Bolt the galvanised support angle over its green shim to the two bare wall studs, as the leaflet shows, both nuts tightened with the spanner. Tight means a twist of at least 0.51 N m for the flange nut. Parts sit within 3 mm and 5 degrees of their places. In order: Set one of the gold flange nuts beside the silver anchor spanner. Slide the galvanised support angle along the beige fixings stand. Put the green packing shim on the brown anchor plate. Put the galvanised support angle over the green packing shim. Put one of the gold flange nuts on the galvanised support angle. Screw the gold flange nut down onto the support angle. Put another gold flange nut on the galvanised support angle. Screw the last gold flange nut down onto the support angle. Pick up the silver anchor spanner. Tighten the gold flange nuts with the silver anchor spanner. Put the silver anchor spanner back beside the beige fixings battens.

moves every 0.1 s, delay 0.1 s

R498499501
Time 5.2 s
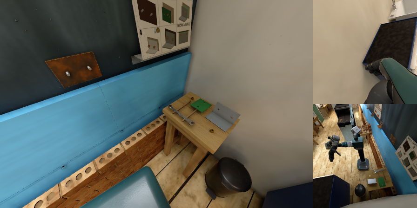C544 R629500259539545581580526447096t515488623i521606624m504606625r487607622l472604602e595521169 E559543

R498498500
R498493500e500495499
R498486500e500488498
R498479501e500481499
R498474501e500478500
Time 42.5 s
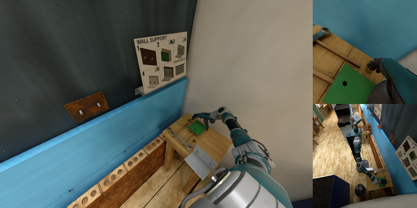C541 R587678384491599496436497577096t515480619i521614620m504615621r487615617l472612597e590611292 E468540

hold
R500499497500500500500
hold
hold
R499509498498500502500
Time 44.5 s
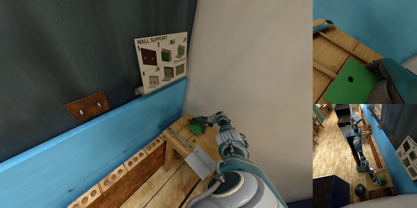C541 R587689385487599494434495575096t516484622i521607624m505604624r487602621l472595607e579609305 E468540

Rt499508502i500498500m499498501
hold
R499499496t499508503i500497501m500496501r500497501
R498490496r500496501
R498478496
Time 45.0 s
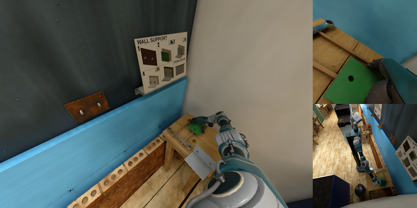C541 R587689385487599494434496575096t516485622i521607623m504604625r487604621l472599605e580610303 E468540

R499462496
R499453497t500505501i500498501m500497500l500499501
R498466497t500506502i500496502m500495500r500499500l500496502
R498486498t500501500i500495501m500499500r500498500l500499501
Rt500503500i500494501m500496500r500495500l500498501
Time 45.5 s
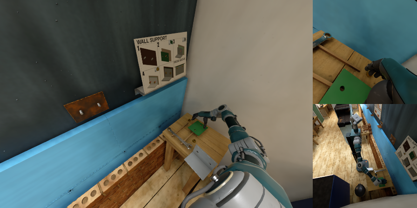C541 R586673385487599494434496575091t515495625i521603625m504598626r487600622l472598606e590609295 E468540

Ri500496500m500496500r500495500l500497501
Ri500497500r500495500
Rt500502500i500497500
Rt500503500i500497500
Ri500497500
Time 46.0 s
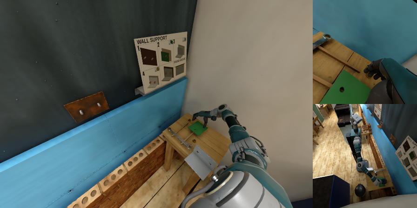C541 R586673385487599493434496575080t515499625i521595626m504593626r487593622l472594607e590609294 E468540

Rt500499500i500501500
Rt500503500i500499500m500498500
R499500497t500493500i500507500m500507500r500508500l500505498
R500505497t500488498i500510499m500513500r500513500l500509496
R500509496500501499500t500484495i500515495m500517497r500516498l500513493
R500511496501502499500
R500511496t500494497
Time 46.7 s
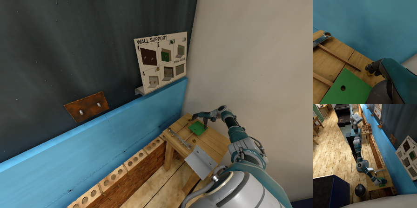C541 R586677384487599494435497576096t515486622i521606624m504609624r487609620l472606601e589611294 E468540

R501511496501501499500r500502499
R500511496500501499500
R500511496
R500510497500501500500
R500511497
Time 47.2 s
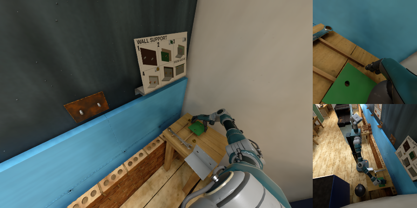C541 R587683383488599494436497577096t515484620i521606624m504610623r487611619l472608600e587612294 E468540

R500511497501501499500
R500510498
R499508497
R499504498
R499501497500500500500i501505497
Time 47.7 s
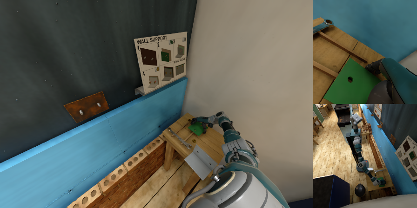C541 R587688383489599495437497578096t515484620i521607624m504610623r487611619l472608600e584614296 E468540

Ri501505497
Ri501506496
R499498498i500506496
Ri500504497
Ri500502498
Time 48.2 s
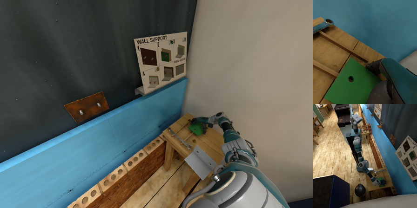C541 R587688383488599495437497578096t515484620i521609623m504610623r487611619l472608600e584614296 E468540

Ri500499500r500499501l500498501
Rt500505503i500491502m500494502r500493502l500492505
Rt500510504i500487502m500489503r500488502l500489506
Rt500502500i500495501r500488501l500492504
Rt500500499i500502499m500490500r500489500l500495502
Rt500503501i500499500m499500500r500499500l500499501
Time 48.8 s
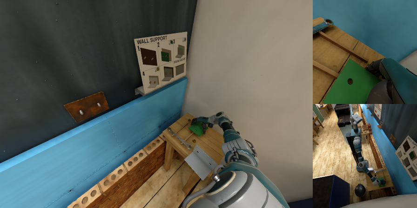C541 R587688383489599495437497578096t515483621i521601625m504601626r487600621l473597606e584614296 E468540

Rt499510504i500496501m500501500r500498501
Rt499512504
Ri500497501r501499500
Rt499509503
Ri500496501
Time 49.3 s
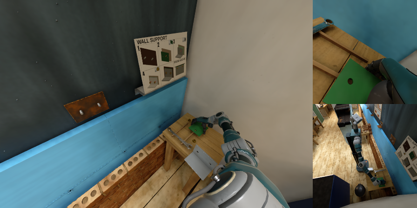C541 R587688383489599495437497578096t515484622i521601625m504602625r487601621l472597606e584614297 E468540

Ri500495501r500497501
hold
hold
R499497498
R499493498r501499500
R499488498
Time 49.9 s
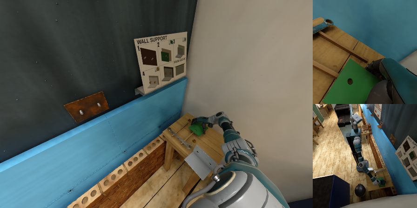C541 R587688383489599495437497578096t515484622i521601625m504602625r487601621l473596606e584614296 E468540

R499484497
R499480497
R499478498
R500478498
R500481498
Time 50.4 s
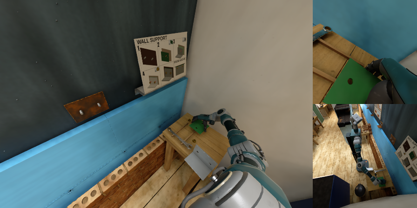C541 R587680383489599495437497578096t515485622i521601625m504602625r488602621l473596606e589612293 E468540

R499487498t500508502r500497501
hold
hold
Rm500498500r500499500
hold
hold
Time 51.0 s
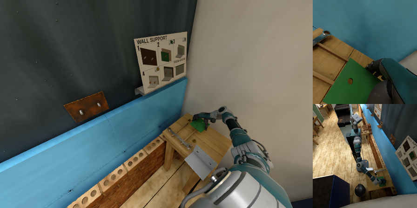C541 R587676383488599495437497578096t515485622i521601625m504602625r488602621l473596606e591611291 E468540

R500498497
R500497496
R500497496
hold
hold
R474487498497499496500
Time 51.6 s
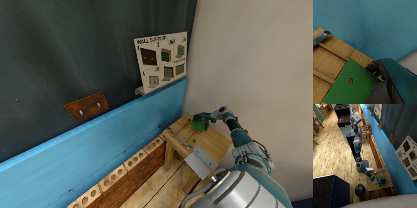C541 R587675382488599495437497578096t515485622i521601625m504602625r488602621l473596606e591611290 E468540

R448476496494498491500
R432469493496498488500
R432470491498500487500e508487503
R434471490502502487500
R435471489505503487500
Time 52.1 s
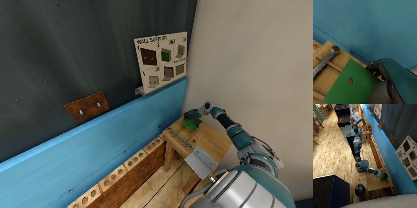C541 R561664380507599489437513577096t515485622i521601625m504602625r487602621l473596606e596606290 E468540

R435471485509504489500
R436469482512505490500
R437470478515507492500
R438471476517507494500
R440472472519507497500
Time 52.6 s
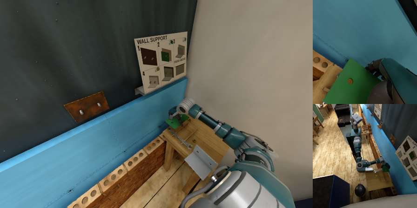C541 R533651374524597504445510583096t515485622i521601625m504602625r487602621l473596606e592608293 E468540

R441472470521506500500
R443471468523505504500
R444472467523503508500
R445473467524501512500
R445474468524499514500
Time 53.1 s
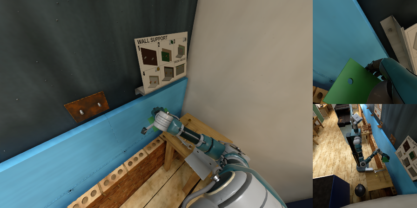C541 R500635359521589540455472585096t515485622i521601625m504602625r487602621l473596606e574626292 E468540

R444474470524497517500
R443475472524495519500
R444476474524493520500e474520480
R445477476524491520500e478515483
R445478478523488520500e479512487
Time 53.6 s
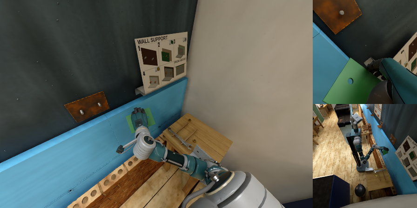C541 R471621346491566574467428561096t515485622i521601625m504602625r487602621l473596606e559639282 E468540

R445479480523487520500e478510492
R445479482522485520500t499506502i499495501m501498500r500498501e477506500
R445480484521483519500e476501508
R445480486520481518500e475496518
R447481489519481516500e472491527
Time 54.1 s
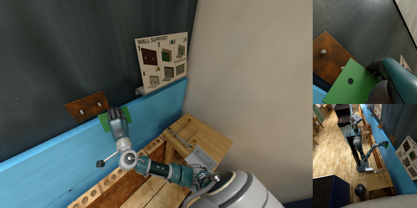C541 R444610339458530586485405526096t515484622i521601625m505601625r487601622l473596606e548642281 E468540

R454485498515485512500i500497501m500499500r500501500e471488529
R462489508510490508500
R470494517
R476497521501498502500
R486498514
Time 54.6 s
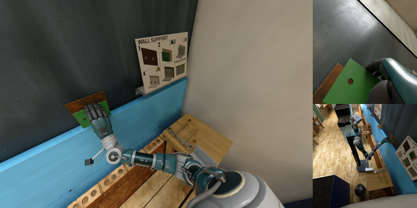C541 R421602339437501577501400502096t515484622i521601625m505601625r487602622l473596606e534637293 E468540

R495499505500500500500
hold
hold
hold
hold
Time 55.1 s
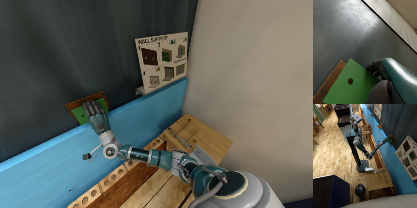C541 R418602343436501577501400502096t515484622i521601625m505601625r487602622l473596606e530635295 E468540

R500500499t501507502i500496501m499499500
R500500499
hold
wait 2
R497499504501499499500
R495499508501497499500
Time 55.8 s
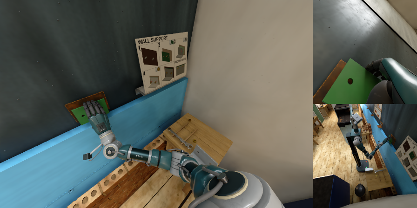C541 R418603344436501577501400502096t515484622i521601625m504601625r487602622l473596606e530635295 E468540

R496499507
R498500502
hold
hold
Rt499507502
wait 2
R499499499
